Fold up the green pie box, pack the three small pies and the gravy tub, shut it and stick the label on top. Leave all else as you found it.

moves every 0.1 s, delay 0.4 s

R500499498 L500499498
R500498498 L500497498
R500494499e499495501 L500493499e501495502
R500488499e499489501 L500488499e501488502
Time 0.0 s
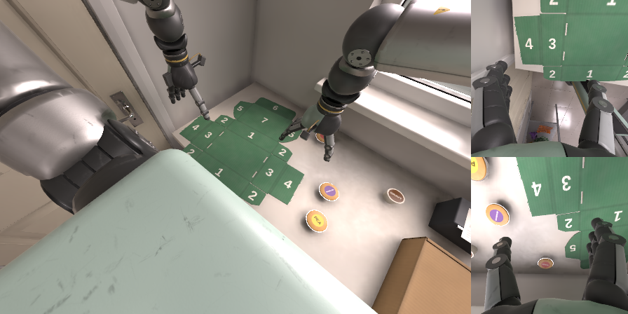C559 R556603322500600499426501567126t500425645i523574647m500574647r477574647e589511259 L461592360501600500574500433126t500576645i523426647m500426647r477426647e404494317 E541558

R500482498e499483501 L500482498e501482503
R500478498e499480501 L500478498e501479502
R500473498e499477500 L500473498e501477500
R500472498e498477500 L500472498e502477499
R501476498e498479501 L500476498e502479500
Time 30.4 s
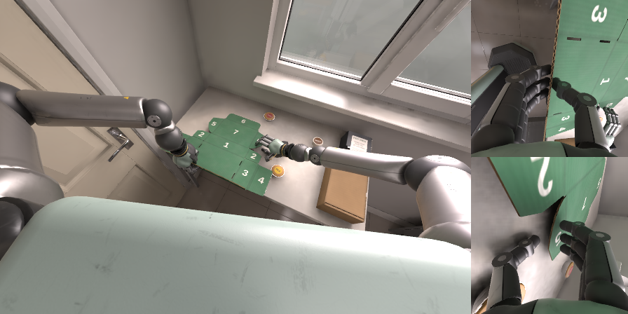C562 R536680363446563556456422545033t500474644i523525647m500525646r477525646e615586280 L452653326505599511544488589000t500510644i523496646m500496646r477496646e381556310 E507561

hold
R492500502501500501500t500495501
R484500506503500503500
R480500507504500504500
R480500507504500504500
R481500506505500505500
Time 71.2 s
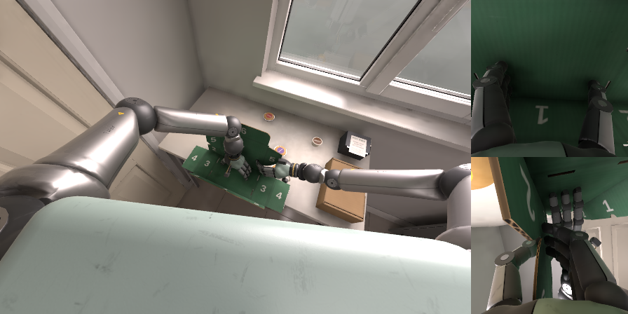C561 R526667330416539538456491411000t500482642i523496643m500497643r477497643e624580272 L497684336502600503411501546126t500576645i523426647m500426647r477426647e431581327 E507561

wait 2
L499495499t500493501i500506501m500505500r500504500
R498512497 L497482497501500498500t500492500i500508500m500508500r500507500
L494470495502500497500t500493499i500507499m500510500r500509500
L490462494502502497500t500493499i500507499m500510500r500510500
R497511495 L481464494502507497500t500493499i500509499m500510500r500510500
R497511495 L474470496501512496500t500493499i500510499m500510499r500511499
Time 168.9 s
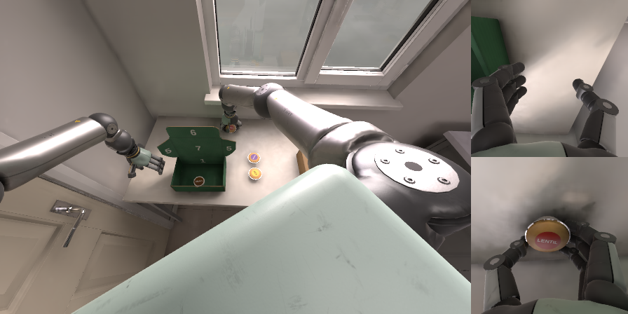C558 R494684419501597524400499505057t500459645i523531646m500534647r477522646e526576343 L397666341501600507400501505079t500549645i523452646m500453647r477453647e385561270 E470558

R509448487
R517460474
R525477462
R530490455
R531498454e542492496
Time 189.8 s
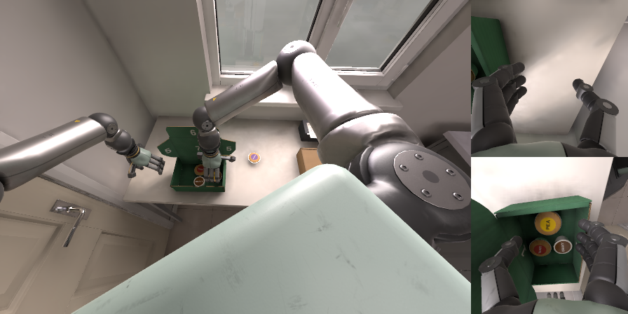C558 R477662335496600501491501400092t500444645i523554647m500553647r477553647e539553350 L397666341501600507400501505079t500549645i523452646m500453647r477453647e385561271 E470558

R553501510502511510500e582501465
R547500521502512508500
R541499531501513506500
R529499541501512504500
R519501548501511502500
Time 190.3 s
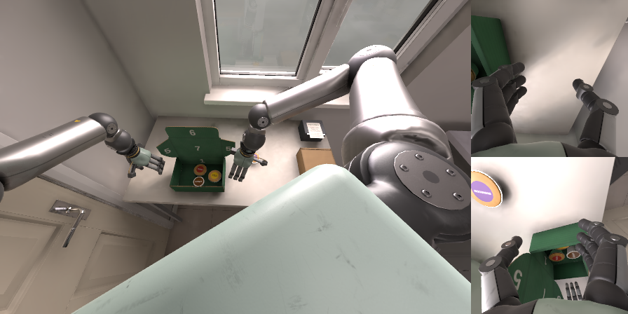C558 R505660336478597507471501404092t500444645i523554647m500553647r477553647e581553343 L397665341501600507400500505079t500549645i523452646m500453647r477453647e384560270 E470558

R513506549500511500500
R510517540500509499500
R505531521
R502535506501502500500e484510512
R500520499
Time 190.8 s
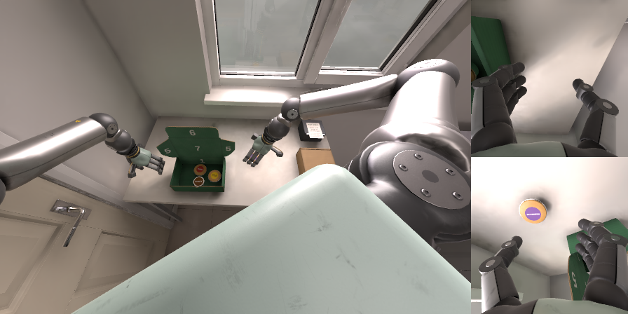C558 R523661357472595515451499413092t500444645i523554647m500553647r477553647e605554328 L396666341501600507400500505079t500549645i523452646m500453647r477453647e384561271 E470558

hold
hold
R500499498
hold
R500500498t500501500
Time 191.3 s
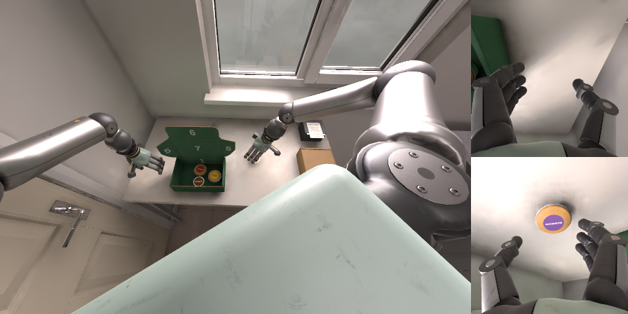C558 R525673365474595517445500416092t500444645i523554647m500553647r477553647e599556332 L397665341501600507400500505079t500549645i523452646m500453647r477453647e384561270 E470558

R498508497t500505500i500496500m500496500r500496500
R496518495
R496523496i500496500m500496500r500496500
R498523498t500503500i500496500m500496500r500496500e490516504
R499515498i500496500m500496500r500496500
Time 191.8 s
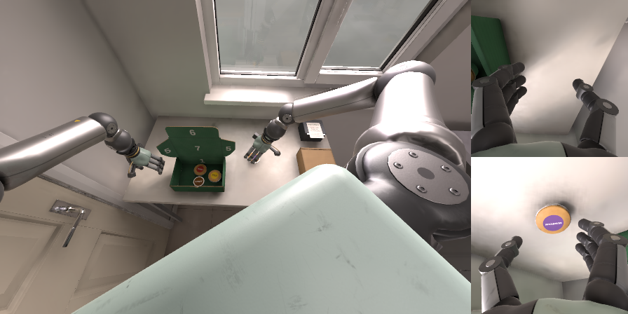C558 R525674365474595517445500416092t500444645i523554647m500553647r477553647e599557332 L397665341501600507400500505079t500549645i523452646m500453647r477453647e384561271 E470558

Rt500502500i500496500m500495500r500495500
Rt500503500i500495500m500495500r500495500
Rt500504500i500494501m500495500r500495500
Rt500504500m500495500r500495500
Rt500504500i500494501m500495500r500495500
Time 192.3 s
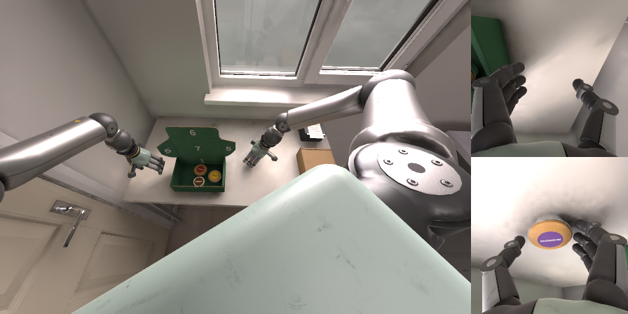C558 R524684364474595517445499416081t500449645i523548646m500547647r477547647e595562334 L397666341501600507400500505079t500549645i523452646m500453647r477453647e384561271 E470558

Rt500504500m500495500r500495500
Rm500495500r500495500
Rt500504500m500495500r500495500
Rt500504500m500495500r500495500
Rt500505500m500495500r500495500
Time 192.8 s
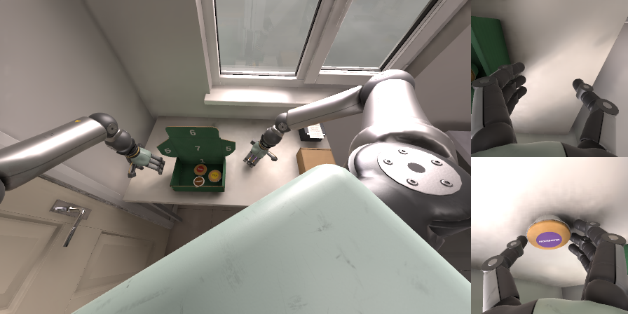C558 R524684364473595516445499416069t500453645i523547646m500540647r477540647e595563334 L397666341501600507400500505079t500549645i523452646m500453647r477453647e384561271 E470558

Rt500505500i500499500m500495500r500495500
Rt500499500m500500499r500495500
Rt500499500r500495500
Rm500501500r500494500
Rr500494500
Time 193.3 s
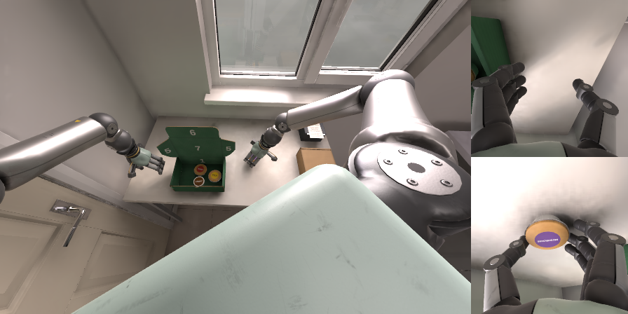C558 R524684364473595516445499416059t500458645i523547646m500534647r477533647e595563334 L397666341501600507400500505079t500549645i523452646m500453647r477453647e384561271 E470558

Rr500494500
Rr500494500
Rr500494500
Rr500494500
Rr500494500
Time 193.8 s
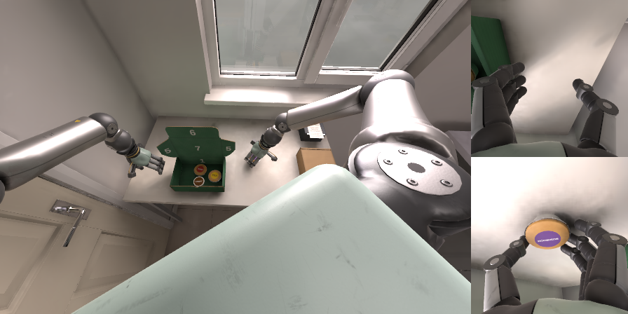C558 R524684364473595516445499416060t500458645i523548646m500535647r477525647e595563334 L397666341501600507400500505079t500549645i523452646m500453647r477453647e384561271 E470558

Rr500494500
Rr500494500
Rr500494500
Rr500494500
Rr500493500
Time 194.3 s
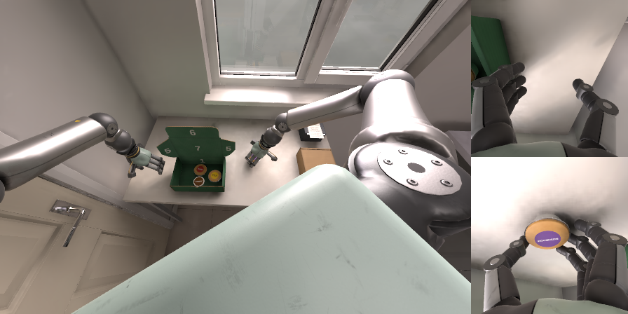C558 R524684364473595516445499416060t500458645i523547646m500535647r477517647e595563334 L397665341501600507400500505079t500549645i523452646m500453647r477453647e384561271 E470558

Rr500493500
Rt500501500m500499500r500498499
Rt500505499i500496500m500497499r500498498
Rt500507499i500495501m500496499
Rr500498499
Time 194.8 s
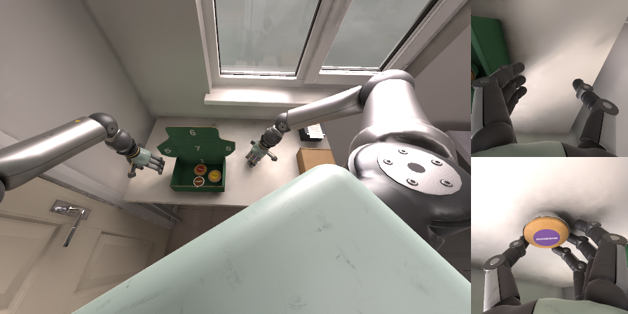C558 R524684364473595516445499416060t500457645i523547646m500535647r477509647e595563334 L397665341501600507400500505079t500549645i523452646m500453647r477453647e384561271 E470558

R501500500t500505500i500494501m500497500
R501485500t500504500i500493501m500496500r500498500
R501466500m500496500r500498500
R499452495501499500500t500504500i500495500m500496500r500497500
R498449489500498500500t500504500i500496500m500497500r500497500
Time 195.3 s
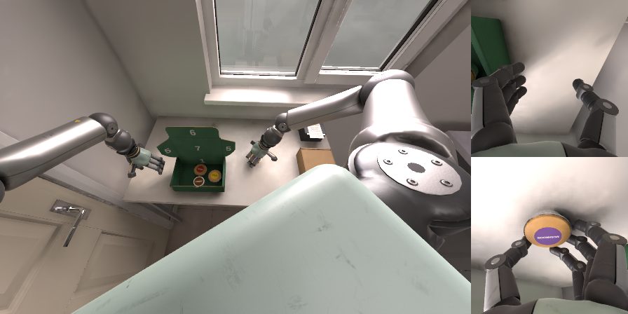C558 R524684364473595516445499416052t500462644i523547646m500532646r477505646e595563334 L397665341501600507400500505079t500549645i523452646m500453647r477453647e384561271 E470558

R495459476500495500500t500500501i500499500m500500501r500502501
R494478476500495500500t500502500i500497500m500498500r500502501
R497493487t500505500i500495500m500495500
R499499497
Rt500505500i500495500m500495500
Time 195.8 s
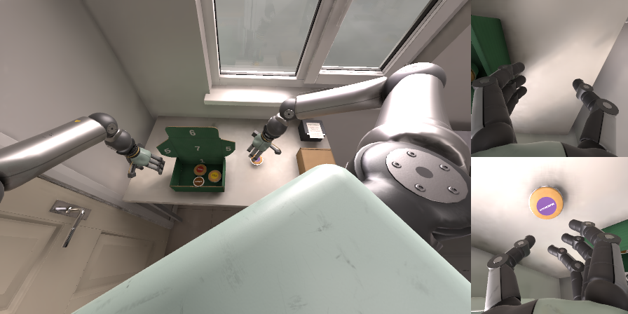C558 R523664361473595517447500415043t500467645i523539647m500528646r477502646e602556329 L397665341501600507400500505079t500549645i523452646m500453647r477453647e384561271 E470558

Rt500505500i500495500m500495500
Rt500505500i500495500m500496500
Rt500505500i500495500m500495500
Rt500505500i500495500m500495500
Rt500505500i500494500
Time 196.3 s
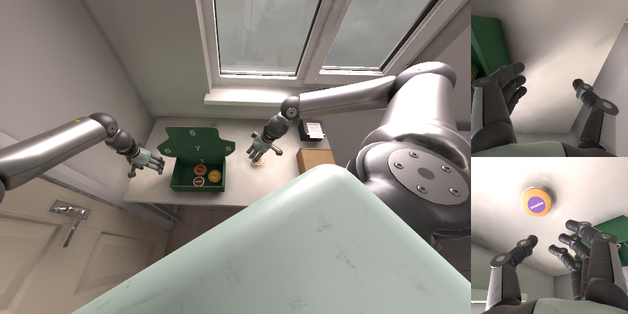C558 R522661356473595515450500413033t500472645i523534647m500523646r477504647e605555327 L397666341501600507400500505079t500549645i523452646m500453647r477453647e384561271 E470558

Rt500505500i500495500m500495500
Rt500505500i500495500m500495500
Rt500505500i500495500m500495500
Rt500505500i500494500m500495500
Rt500505500i500494500m500495500
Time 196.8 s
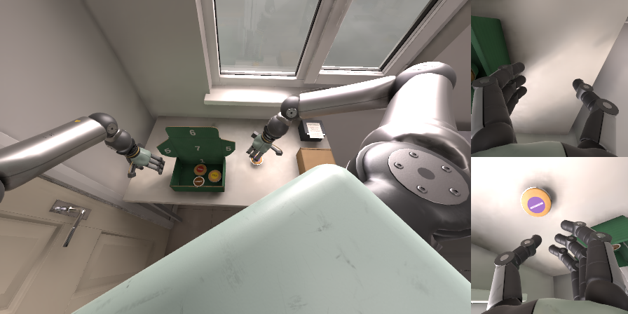C558 R522661356473595515450500413020t500478645i523526647m500516646r477504647e605555328 L397665341501600507400500505079t500549645i523452646m500453647r477453647e384561271 E470558

Rt500505500i500494500m500495500
Rt500505500i500494500m500495500
Rt500505500i500494500m500496500
Rt500501500i500495500m500503500r500505500
R500500499500500499500t500495500i500501500m500509500r500510500
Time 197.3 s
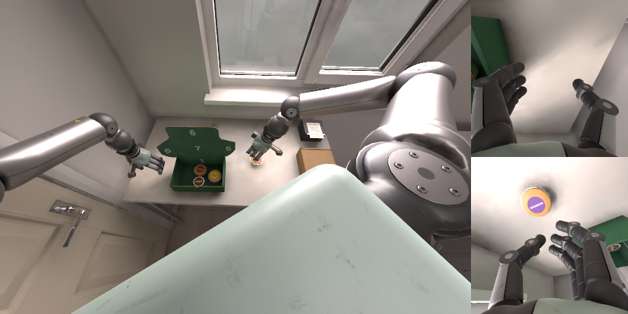C558 R522661356473595515450500413006t500485645i523518647m500509647r477504647e605555327 L397665341501600507400500505079t500549645i523452646m500453647r477453647e384561271 E470558

R501503501499499497500t500491500i500505500m500512500r500513500
R502504502498499496500t500489500i500509500m500513500r500513500
R501504502498499496500t500488500i500511500m500512500r500513500
R502505501498499496500t500488500i500512500m500512500r500512500
R502505501498500496500t500487500i500512500m500512500r500512500
